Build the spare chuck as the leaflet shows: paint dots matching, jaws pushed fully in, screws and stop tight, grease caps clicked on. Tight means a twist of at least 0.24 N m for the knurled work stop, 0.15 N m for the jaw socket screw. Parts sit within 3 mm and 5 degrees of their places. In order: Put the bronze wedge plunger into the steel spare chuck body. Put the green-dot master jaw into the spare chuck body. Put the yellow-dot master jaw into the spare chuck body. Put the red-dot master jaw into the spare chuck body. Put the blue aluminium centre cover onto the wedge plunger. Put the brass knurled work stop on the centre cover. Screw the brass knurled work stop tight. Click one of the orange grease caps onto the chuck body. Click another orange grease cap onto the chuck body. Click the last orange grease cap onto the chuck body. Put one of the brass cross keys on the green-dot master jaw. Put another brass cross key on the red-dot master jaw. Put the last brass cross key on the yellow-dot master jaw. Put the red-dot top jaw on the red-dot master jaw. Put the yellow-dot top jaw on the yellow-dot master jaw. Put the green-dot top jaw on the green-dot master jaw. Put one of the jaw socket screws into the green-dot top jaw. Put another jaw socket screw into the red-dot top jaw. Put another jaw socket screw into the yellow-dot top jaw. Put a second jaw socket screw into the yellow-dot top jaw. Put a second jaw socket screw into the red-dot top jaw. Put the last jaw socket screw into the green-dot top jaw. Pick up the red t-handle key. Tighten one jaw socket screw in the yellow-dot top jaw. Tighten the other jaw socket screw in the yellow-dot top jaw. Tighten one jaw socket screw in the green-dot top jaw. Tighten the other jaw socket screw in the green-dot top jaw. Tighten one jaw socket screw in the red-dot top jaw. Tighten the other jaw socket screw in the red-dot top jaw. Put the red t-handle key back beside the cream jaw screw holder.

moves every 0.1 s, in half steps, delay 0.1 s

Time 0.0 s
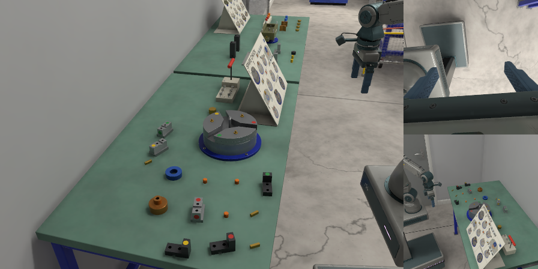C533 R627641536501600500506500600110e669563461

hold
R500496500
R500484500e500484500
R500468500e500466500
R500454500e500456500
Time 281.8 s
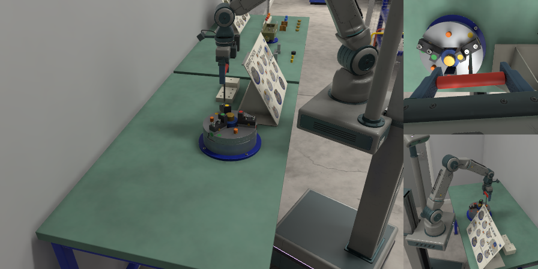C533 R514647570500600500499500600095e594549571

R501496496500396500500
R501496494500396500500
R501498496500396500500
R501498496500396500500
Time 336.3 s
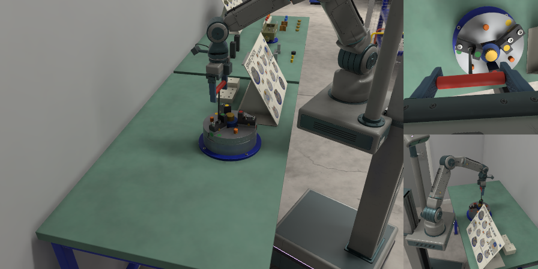C533 R508651543501600500530500595095e589558546

R499500504500390500500
R499498504500390500500
R497498503500390500500e495496521
R498500501500388500500
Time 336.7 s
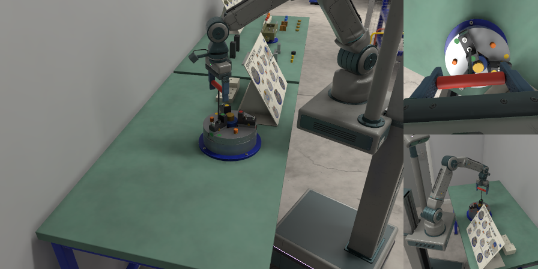C533 R508651543501600501441500581095e587557554

R498500500500388500500
R496498501500390500500
R496498501500390500500
R496500499500390500500e495498519
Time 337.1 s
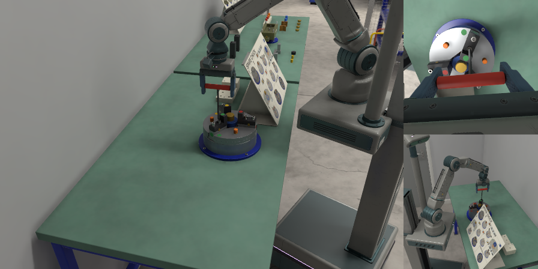C533 R507651543500600501400500509095e586556560

R499500498500390500500
R499500498500390500500
R499498498500390502500
R499498498500390502500
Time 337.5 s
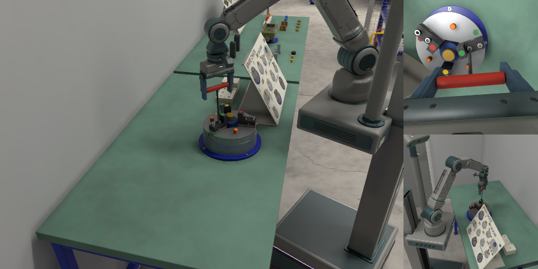C533 R506651543499600501426500433095e585556565

R501500496500394500500
R500502498500420500500e495502513
R500504500500452500500
R500510498500476500500
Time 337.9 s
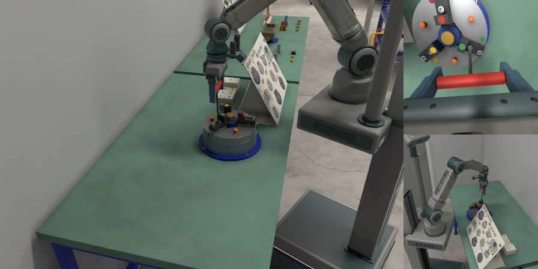C533 R506651542498600500475500403095e584556568

R500514500
R500510500
hold
hold
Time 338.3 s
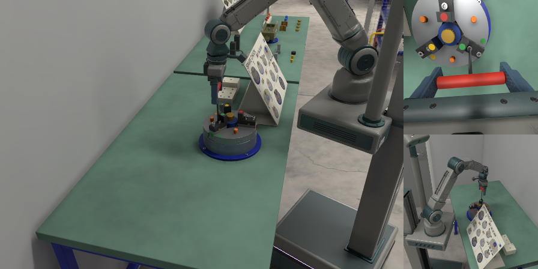C533 R506652542498600500481500402095e583557568

R500498502
R500488502
R502486500
R502492500
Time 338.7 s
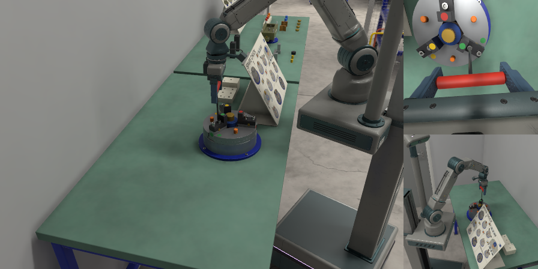C533 R506650542498600500481500402095e584556569

hold
hold
R502504500
R502510500
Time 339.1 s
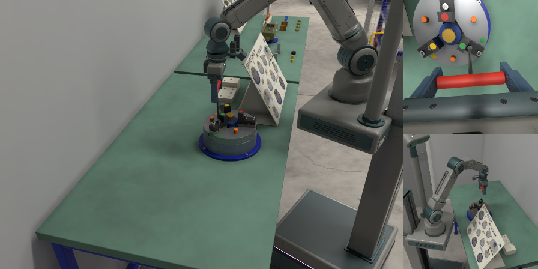C533 R506650542498600500481500402095e584556569

R500514500
R500512500
R502508500
hold
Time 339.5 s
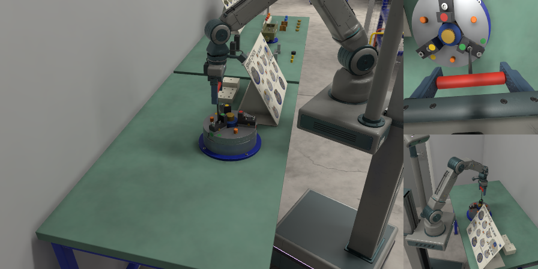C533 R507652542498600500481500402095e583556568

hold
R500496500
R500488500
R500486500
R502492500
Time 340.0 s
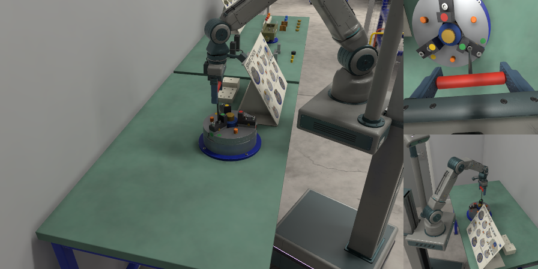C533 R506651542498600500481500402095e584556569

hold
hold
R500504500
R502510500
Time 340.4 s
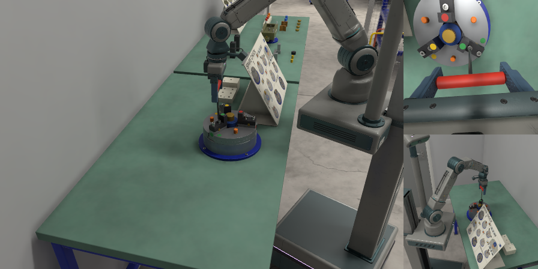C533 R507650542498600500481500402095e584556569

R502514500
R500512500
R500508500
hold
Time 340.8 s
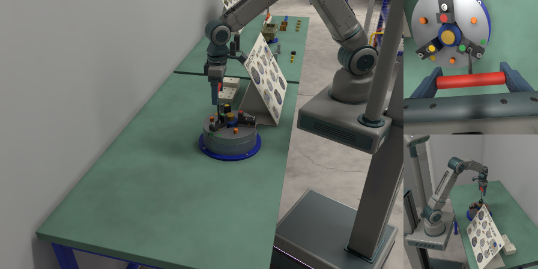C533 R507653542499600500481500402095e583557569

hold
hold
R498500501500514500500
R498502501500534500500
R500502502502566500500
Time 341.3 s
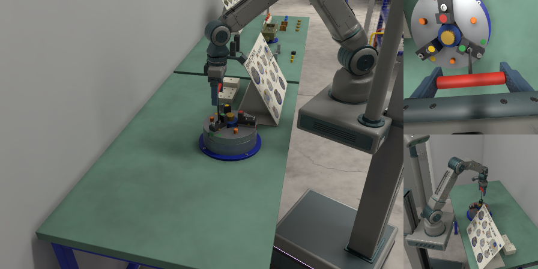C533 R507653542499600500477500403095e583557568

R501502502501592502500e507498471
R501502502500602502500
R501502502500604500500
R500502502500604500500
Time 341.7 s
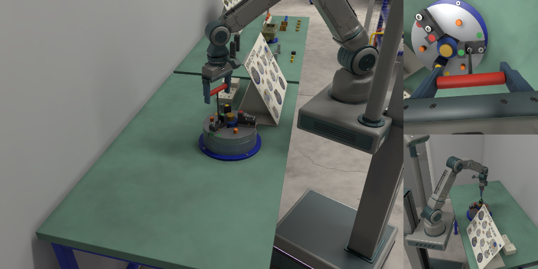C533 R507653543499600501425500434095e584557564

R502502500500606500500
R502502500500606502500e505504470
R502500500500604502500
R502500500500604502500
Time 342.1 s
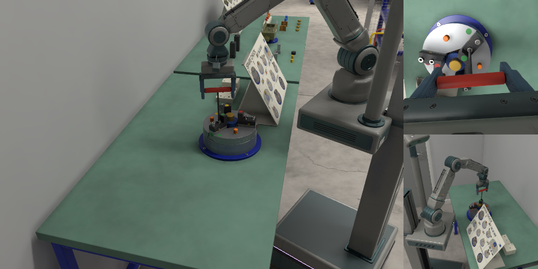C533 R507653543500600502402500517095e586557557

R500500500500606502500
R500500500500606502500e503504472
R500500500500604500500
R500500498500604502500
